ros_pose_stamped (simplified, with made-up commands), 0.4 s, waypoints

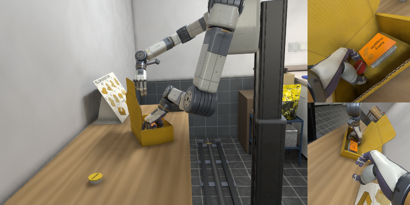R 517 -245 976, 0 0 -100, -17 99 0, 34, tips 15 23 124, 24 72 125, 6 71 125, -10 40 66, -21 39 59. L 410 25 822, 0 0 -100, -94 -34 0, 66, tips 15 -6 124, 24 -87 125, 6 -88 126, -10 -40 66, -21 -39 60. Base. Camera 109 1154 1275, 24 -94 -24, -97 -23 -7
right_pose: {position: {x: 0.5168, y: -0.2447, z: 0.9755}, orientation: {x: 0.083, y: -0.997, z: 0.000, w: 0.002}}
right_gripper: {position: 0.0336}
right_thumb: {thumb_x: 0.0153, thumb_y: 0.0227, thumb_z: 0.1243}
right_index: {index_x: 0.0236, index_y: 0.0715, index_z: 0.1255}
right_middle: {middle_x: 0.0062, middle_y: 0.0712, middle_z: 0.1252}
right_ring: {ring_x: -0.0099, ring_y: 0.0401, ring_z: 0.0661}
right_little: {little_x: -0.0215, little_y: 0.0390, little_z: 0.0593}
left_pose: {position: {x: 0.4102, y: 0.0246, z: 0.8222}, orientation: {x: -0.819, y: 0.574, z: 0.001, w: 0.000}}
left_gripper: {position: 0.0663}
left_thumb: {thumb_x: 0.0154, thumb_y: -0.0061, thumb_z: 0.1244}
left_index: {index_x: 0.0238, index_y: -0.0870, index_z: 0.1251}
left_middle: {middle_x: 0.0063, middle_y: -0.0878, middle_z: 0.1257}
left_ring: {ring_x: -0.0099, ring_y: -0.0404, ring_z: 0.0657}
left_little: {little_x: -0.0214, little_y: -0.0390, little_z: 0.0596}
base: {forward: 0.0000, left: 0.0000, turn_left: 0.000}

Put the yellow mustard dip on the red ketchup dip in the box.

right_pose: {position: {x: 0.5169, y: -0.2447, z: 0.9755}, orientation: {x: 0.075, y: -0.997, z: 0.000, w: 0.002}}
right_gripper: {position: 0.0343}
right_thumb: {thumb_x: 0.0151, thumb_y: 0.0225, thumb_z: 0.1243}
right_index: {index_x: 0.0236, index_y: 0.0714, index_z: 0.1255}
right_middle: {middle_x: 0.0062, middle_y: 0.0711, middle_z: 0.1249}
right_ring: {ring_x: -0.0100, ring_y: 0.0403, ring_z: 0.0657}
right_little: {little_x: -0.0210, little_y: 0.0385, little_z: 0.0591}
left_pose: {position: {x: 0.4069, y: 0.0247, z: 0.8947}, orientation: {x: -0.819, y: 0.574, z: 0.001, w: 0.000}}
left_gripper: {position: 0.0669}
left_thumb: {thumb_x: 0.0155, thumb_y: -0.0062, thumb_z: 0.1244}
left_index: {index_x: 0.0237, index_y: -0.0878, index_z: 0.1250}
left_middle: {middle_x: 0.0062, middle_y: -0.0886, middle_z: 0.1256}
left_ring: {ring_x: -0.0100, ring_y: -0.0406, ring_z: 0.0657}
left_little: {little_x: -0.0211, little_y: -0.0391, little_z: 0.0582}
base: {forward: -0.0001, left: 0.0001, turn_left: 0.000}
